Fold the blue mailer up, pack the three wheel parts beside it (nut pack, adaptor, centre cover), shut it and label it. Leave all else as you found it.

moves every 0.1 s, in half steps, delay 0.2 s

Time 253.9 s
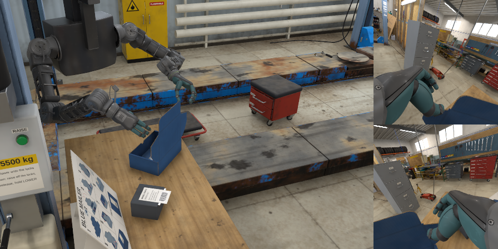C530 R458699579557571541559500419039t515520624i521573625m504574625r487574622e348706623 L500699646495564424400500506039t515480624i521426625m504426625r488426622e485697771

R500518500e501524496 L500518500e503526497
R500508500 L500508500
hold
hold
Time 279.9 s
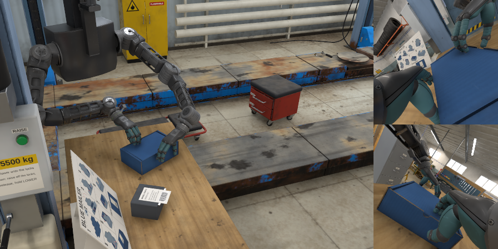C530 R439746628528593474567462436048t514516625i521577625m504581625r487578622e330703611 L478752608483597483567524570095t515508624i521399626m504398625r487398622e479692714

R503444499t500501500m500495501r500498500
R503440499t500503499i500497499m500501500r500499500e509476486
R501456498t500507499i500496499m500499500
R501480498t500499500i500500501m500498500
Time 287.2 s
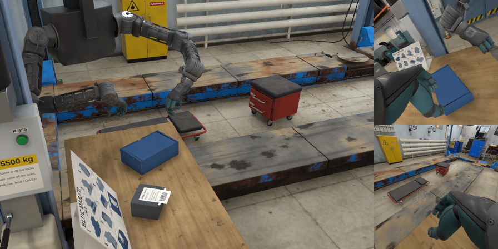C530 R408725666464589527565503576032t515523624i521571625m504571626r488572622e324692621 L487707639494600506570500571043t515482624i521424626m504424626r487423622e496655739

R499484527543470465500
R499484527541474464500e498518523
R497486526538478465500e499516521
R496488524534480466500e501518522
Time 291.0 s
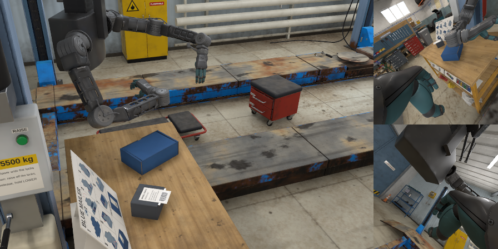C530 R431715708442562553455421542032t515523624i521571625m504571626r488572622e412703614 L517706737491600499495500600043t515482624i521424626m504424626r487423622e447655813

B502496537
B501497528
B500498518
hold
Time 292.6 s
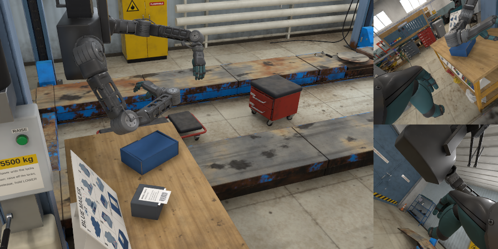C530 R439715693433562541447421532032t515523624i521571625m504571626r488572622e438703594 L517706739492600498475500597043t515482624i521424626m504424626r487423622e437655796

B510444515
B510441516
B509438516
B509435517
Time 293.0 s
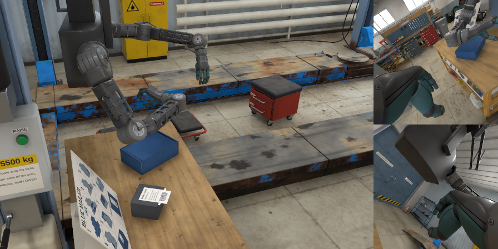C530 R446715673431562538446421530032t515523624i521571625m504571626r488572622e449703574 L522707722492600497471500596043t515482624i521424626m504424626r487423622e439655775

B509433517
B509431518
B507429519
B506428519
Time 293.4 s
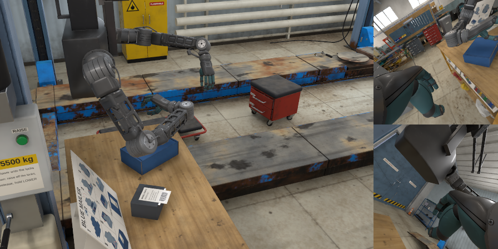C530 R455715648429562534444421527032t515523624i521571625m504571626r488572622e463703549 L528706701492600497466500594043t515482624i521424626m504424626r487423622e442655750

B506428519
B504428519
B503428519
B503429518
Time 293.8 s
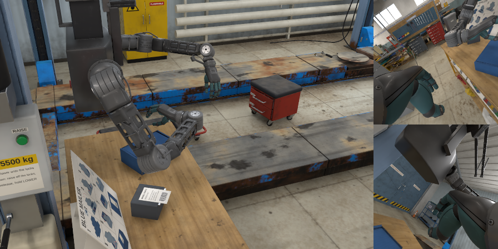C530 R464715622427562530443421524032t515523624i521571625m504571626r488572622e478703523 L534706679492600496461500592043t515482624i521424626m504424626r487423622e445655722

B501430518
B500431518
B499432518
B498434518
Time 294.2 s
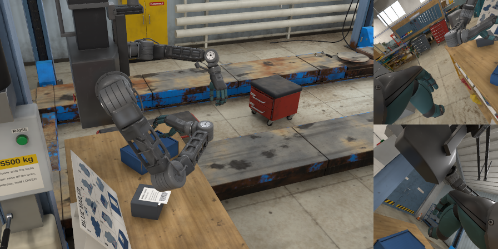C530 R473715595426562526442421521032t515523624i521571625m504571626r488572622e492703497 L539706656492600496456500590043t515482624i521424626m504424626r487423622e448655695

B498437517
B497440516
B496443516
B496446515
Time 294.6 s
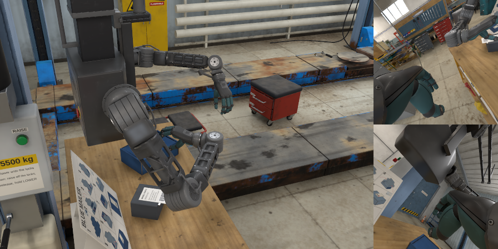C530 R480715571425562522441421518032t515523624i521571625m504571626r488572622e504703475 L544706635493600495451500587043t515482624i521424626m504424626r487423622e450655669

B495450514
B495454513
B496458512
B495462510
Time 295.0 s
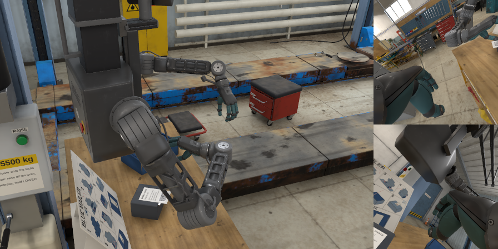C530 R487715551424562518440421515032t515523624i521571625m504571626r488572622e514703457 L547706618493600495447500585043t515482624i521424626m504424626r487423622e452655649

B495466509
B496470508
B497475507
B497480506
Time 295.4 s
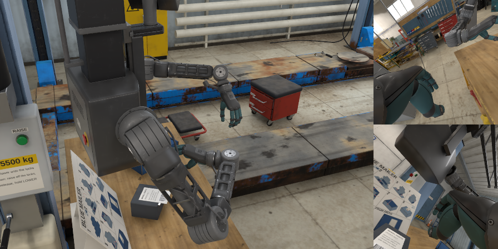C530 R491715537423562516440421513032t515523624i521571625m504571626r488572622e521703445 L549707606493600495444500583043t515482624i521424626m504424626r487423622e453655635

B497485504
B498489503
B499494502
hold
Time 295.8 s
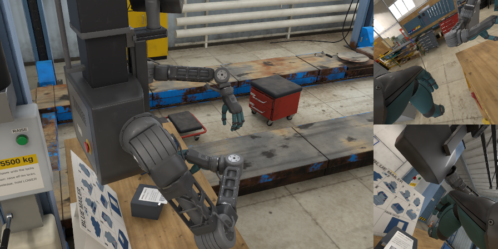C530 R493715530423562515439421512032t515523624i521571625m504571626r488572622e524703439 L550707600493600495443500582043t515482624i521424626m504424626r487423622e454655628

hold
hold
hold
R515548482
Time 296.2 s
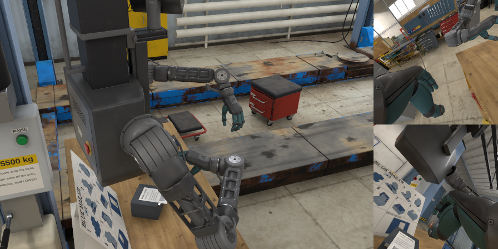C530 R493715530423562515439421512032t515523624i521571625m504571626r488572622e524703439 L550706600493600495443500582043t515482624i521424626m504424626r487423622e454655628

R527596467
R522606470500502500500
R508594484500502500500
R486582497
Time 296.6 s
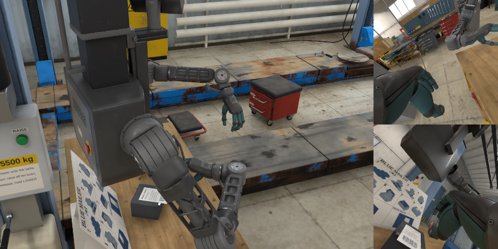C530 R497729526423562515440421512032t515523624i521571625m504571626r488572622e522704437 L550706600493600495443500582043t515482624i521424626m504424626r487423622e454655628

R471568504
R477540504
hold
hold
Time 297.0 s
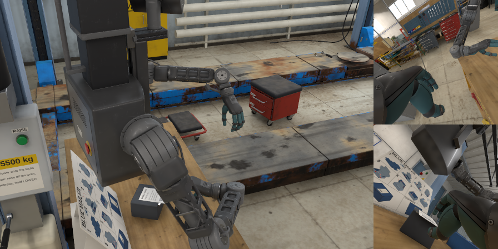C530 R493745525422561515440421512032t515523624i521571625m504571626r488572622e518707440 L550706600493600495443500582043t515482624i521424626m504424626r487423622e454655628

hold
R484500503e499500496
R468500507e493502495
R461500509e488506498
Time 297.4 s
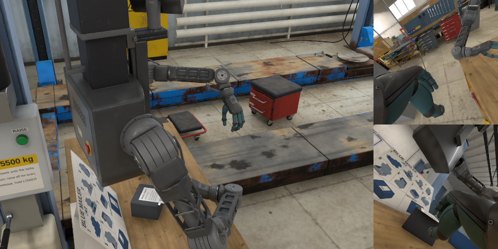C530 R493745525423562515440421512032t515523624i521571625m504571626r488572622e518707440 L550706600493600495443500582043t515482624i521424626m504424626r487423622e454655628

R463498508
R477498504
hold
hold
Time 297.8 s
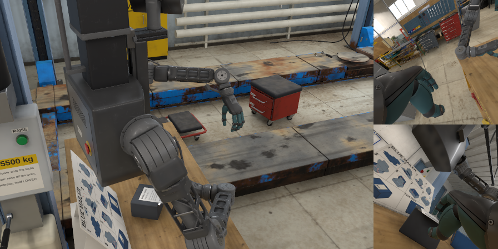C530 R485745527423562515440421512032t515523624i521571625m504571626r488572622e516708439 L550707600493600495443500582043t515482624i521424626m504424626r487423622e454655628

Rt500505500i500496500m500494500r500495500
hold
Ri500496500m500494500r500495500
Rt500504500i500496500m500494500r500495500
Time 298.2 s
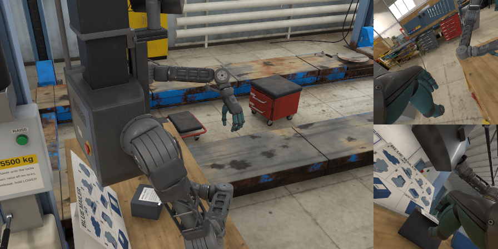C530 R485745527423562515440421512026t515526624i521568625m504566626r488568622e516708439 L550706600493600495443500582043t515482624i521424626m504424626r487423622e454655628

Rt500504500i500496500m500494500r500495500
Ri500496500m500494500r500495500
Rt500504500i500496500m500494499r500494500
Rt500504500i500496500m500494499r500494500
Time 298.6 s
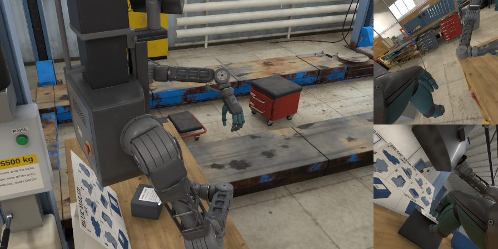C530 R485745527423562515440421512016t515531624i521563625m504559626r488562622e516708439 L550706600493600495443500582043t515482624i521424626m504424626r487423622e454655628

Rt500504500i500495500m500495500r500494500
Rt500504500i500495500m500499500r500494500
Rt500504500i500495500m500500499r500494500
Rt500504500i500495500
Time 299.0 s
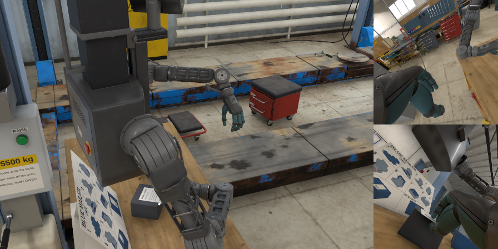C530 R485745527423562515440421512007t515535624i521558625m504556626r487555622e516708439 L550706600493600495443500582043t515482624i521424626m504424626r487423622e454655628

Rt500505500i500495500
Rt500506500i500499500r500499499
Rt500504499i500497499r500497499
R497502501t500508497i500494498m500498500
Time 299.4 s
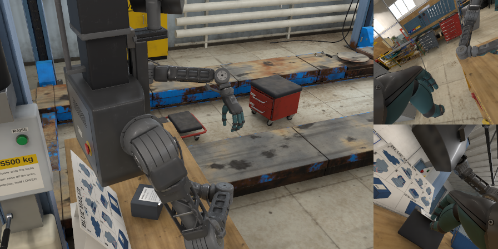C530 R485745527423562516440421512004t515537625i521555626m504556625r487553623e516708439 L550706600493600495443500582043t515482624i521424626m504424626r487423622e454655628

hold
Rt500510497i499493498m500497500r501497499
hold
hold
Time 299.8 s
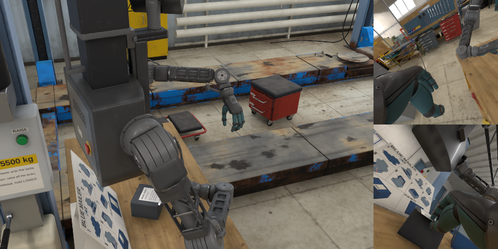C530 R485745527423561516440421512002t515537625i521554626m504556625r487552622e516708439 L550706600493600495443500582043t515482624i521424626m504424626r487423622e454655628

Rt501510497m500497499
Rt501511496i500493497
R497502501t501512496i500492497m500496498
R496492501t501513495
R495478502t501514495i499491497
R493470502
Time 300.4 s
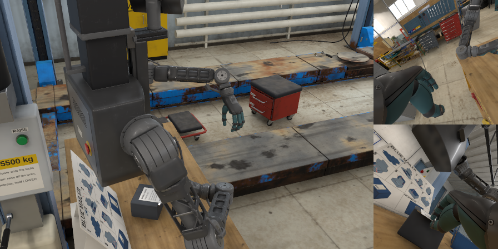C530 R485744527423561516440421512000t515539624i522554626m504554625r488552622e516708439 L550706600493600495443500582043t515482624i521424626m504424626r487423622e454655628

R491466501t501513496i499490496m501497499r500497498
R491458501
R490452503
R493446502
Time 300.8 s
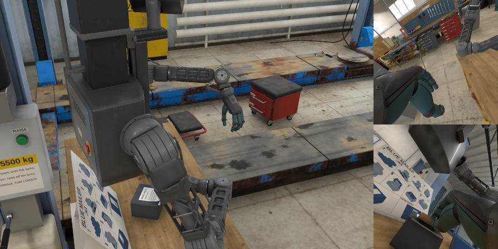C530 R483737527423562515439421512000t515542624i522553626m504554625r488549620e516708437 L550706600493600495443500582043t515482624i521424626m504424626r487423622e454655628

R496438501t501511496m500495498r500501501
R498426499e515490488
R502418501e521488490
R507418498
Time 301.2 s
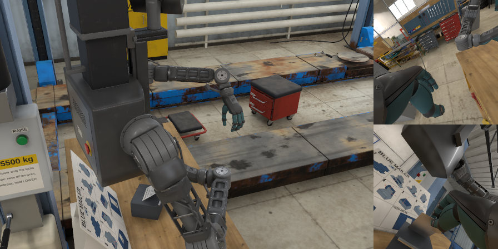C530 R482723527423562515439421512000t515542624i522552625m504554625r488550621e518706434 L550706600493600495443500582043t515482624i521424626m504424626r487423622e454655628

R512426496
R508454496
hold
hold
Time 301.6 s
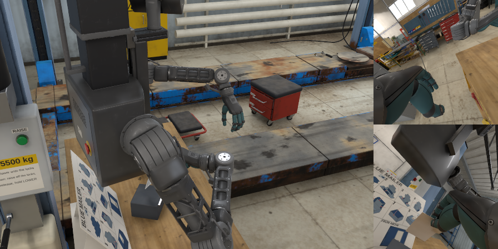C530 R484708527423562516439422512000t515542624i522552625m504554625r488550621e522704433 L550706600493600495443500582043t515482624i521424626m504424626r487423622e454655628

hold
hold
B501503499
B502508498
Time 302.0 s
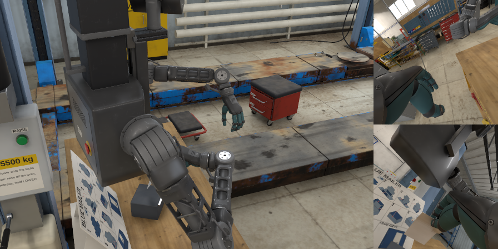C530 R483708527423562515440421512000t515542624i522552625m504554625r488550621e522704433 L550706600493600495443500582043t515482624i521424626m504424626r487423622e454655628

B502513497
R499500504 B503518496
B504523494
B504528493
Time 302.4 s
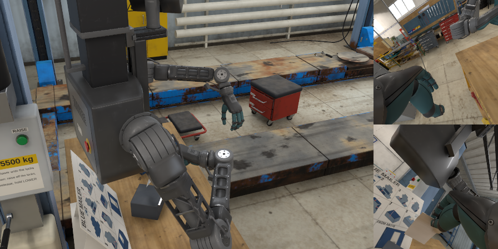C530 R482708531423562516440421513000t515542624i522552625m504554625r488550621e519704438 L550707604493600495444500583043t515482624i521424626m504424626r487423622e453655633

B505533492
B506538491
B506543489
Rt501510496m500495497r500499500 B506547488
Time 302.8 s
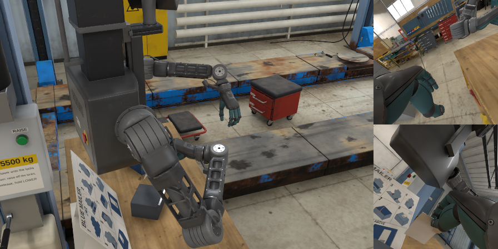C530 R478708544423562518440421514000t515542624i522552625m504554625r488550621e513704449 L548707614493600495446500584043t515482624i521424626m504424626r487423622e452655646

B506551488
B506554487
B506557486
B506561485
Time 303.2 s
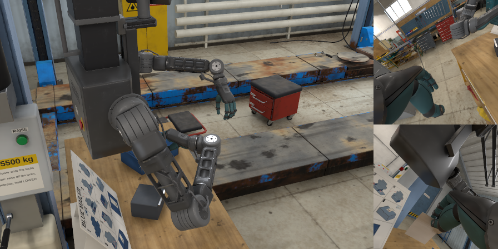C530 R472708563424562521441421517000t515542624i522552625m504553625r488549621e503704468 L544706631492600495449500586043t515482624i521424626m504424626r487423622e449655666

B506564484
B505566483
B504568483
B503570483
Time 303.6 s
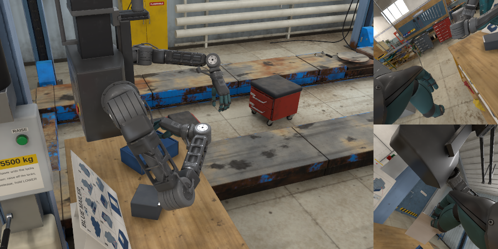C530 R464708588425562525442421520000t515542624i522552625m504553624r488549621e491704490 L539706652492600496453500588043t515482624i521424626m504424626r487423622e447655691

B502572482
B502572482
B501572482
B499573482
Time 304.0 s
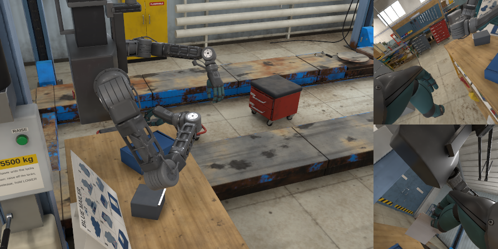C530 R455708615427562529443421523000t515542624i522552625m504553624r488549621e477704516 L534707675492600496458500591043t515482624i521424626m504424626r487423622e444655719

B498573482
B498571482
B497570482
B495569483
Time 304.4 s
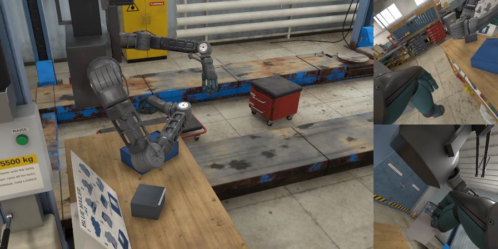C530 R446708643428562533444421526000t515542624i522552625m504553624r488549621e462704543 L528707699492600497463500593043t515482624i521424626m504424626r487423622e440655747

B495567483
B495564484
B493561484
B493559485
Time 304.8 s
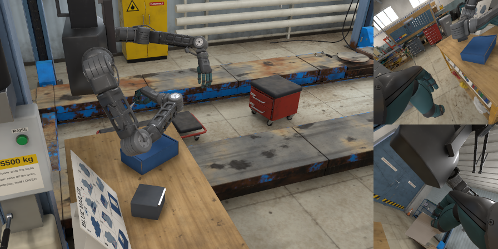C530 R438708668430562536445421529000t515542624i522552625m504553624r488549621e449704568 L522706720492600497468500595043t515482624i521424626m504424626r487423622e437655773

B493556485
B493552486
B493548488
B493544489
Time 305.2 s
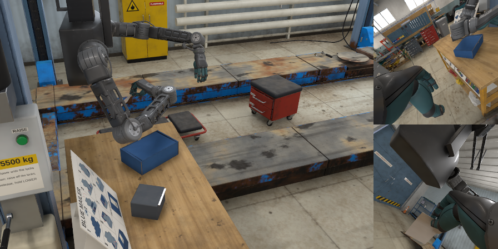C530 R430708690432562539447421531000t515542624i522552625m504553624r488549621e437704589 L517706737492600497472500596043t515482624i521424626m504424626r487423622e434655794

B493540489
Rt502510497m501495497r500499500 B493535490
B494531492
B495527493
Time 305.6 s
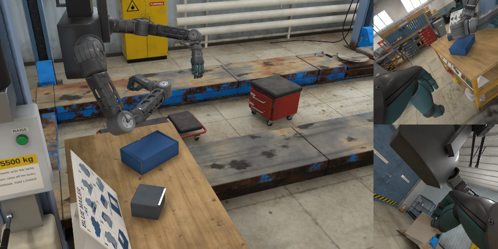C530 R425708705433562542448421533000t516542624i522552625m504553624r488549621e428704604 L513706750491600498475500597043t515482624i521424626m504424626r487423622e432655810

B496522494
B497517495
B497512497
B498507498
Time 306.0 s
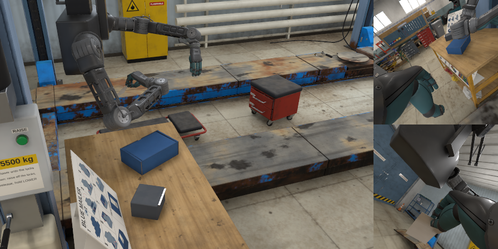C530 R422708714434562543448421534000t516542624i522552625m505553624r488548621e423704613 L511706757491600498477500597043t515482624i521424626m504424626r487423622e431655818

hold
B500501494
B499503485
B499505475
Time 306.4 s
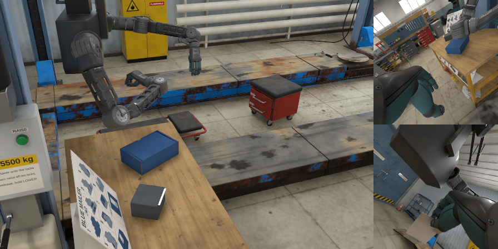C530 R421708715434562543449421534000t516542624i522552625m505553624r488548621e422704614 L511706757492600498478500598043t515482624i521424626m504424626r487423622e432655820

B499507466
B497509457
B496511449
B497512441
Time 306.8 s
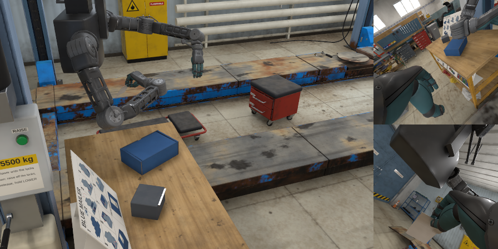C530 R422708713439562550452421539000t516542624i522552625m505553624r488548621e412704612 L515706746491600499488500599043t515482624i521424626m504424626r487423622e442655816

B496512435
B494512430
B493513425
B493513422
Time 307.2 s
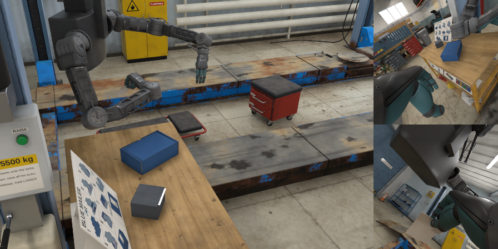C530 R421708708450562561461421548000t516542624i522552625m505553624r488548621e391704612 L518706723491600500507500600043t515482624i521424626m504424626r487423622e461655805

B492513421
B491512420
B491511420
B491509422
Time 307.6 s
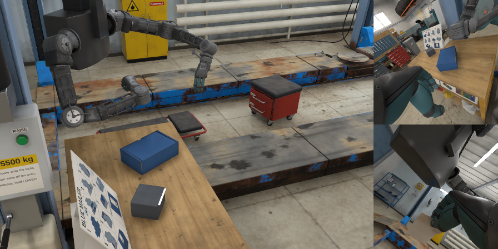C530 R417708703466562571473421556000t516542624i522552625m505553624r488548621e365704616 L515706693491600503531500595043t515482624i521424626m504424626r487423622e479655787

B491508426
B492507430
B493506435
B494504441
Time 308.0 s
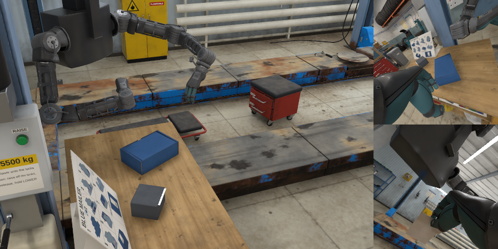C530 R410708697483562577487421560000t516542624i522552625m505553624r488548621e341704624 L504706665492600505552500586043t515482624i521424626m504424626r487423622e490655765

B494503449
B495503457
B496502466
B497501475
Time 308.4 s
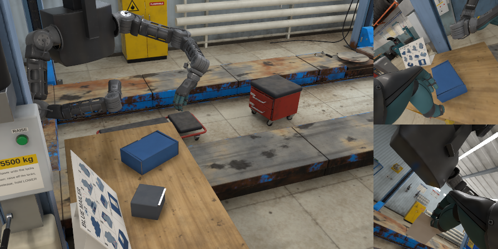C530 R405708693495562579497421562000t516542624i522552625m505553624r488548621e325704632 L492707647493600506565500576043t515482624i521424626m504424626r487423622e495655747

B498501485
hold
hold
hold
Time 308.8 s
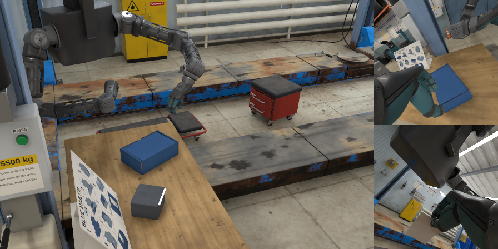C530 R403708692499562579500421562000t516542624i522552625m505553624r488548621e320704635 L488706641493600506569500573043t515482624i521424626m504424626r487423622e496655742

hold
hold
R504498495498500499500 Lt500499500i500502499m500502499r500502500
R524494464483500500500 L497506497t500497500i500504499
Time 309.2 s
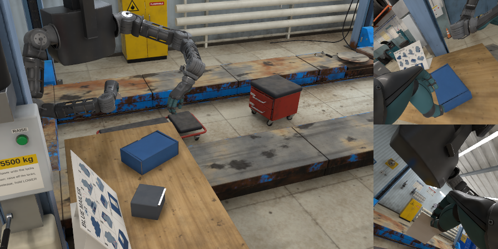C530 R403708692499562579500421562000t516542624i522552625m505553624r488548621e320704635 L488706641493600506569500573043t515482624i521424626m504424626r487423622e496655742

R546488432468502499500 L494512493t500492499i500506499m500503499r500503500
R552482423461512501500 L495514490t500498500i500501500m500501500
R544482433458526504500 L495514492t500493499i500504500m500502500r500503500
R532486448459538506500i498490495r500499500 L491516495t500499500i501500500m500500501
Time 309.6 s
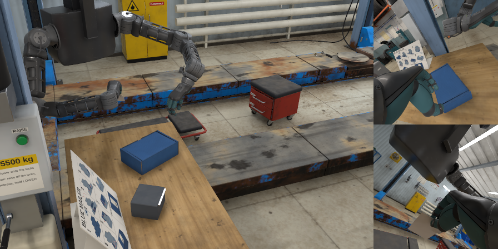C530 R412706680502576565502435576000t516542624i522552625m505553624r488548621e327699628 L488708640494600506569500573034t515477624i521429625m504427625r487426622e495656741

R527488456463546508500 L491516495t500493499i500504500m500502500r500503500
R525488462465550508500 L494514493500502500500t500501500i500501500m500501500
R523488466468550512500t502510496i499491496 L494514493t500494499i500504499m500503499r500503500
R524488468469550514500 L492514493t500501501i500501500m500501500
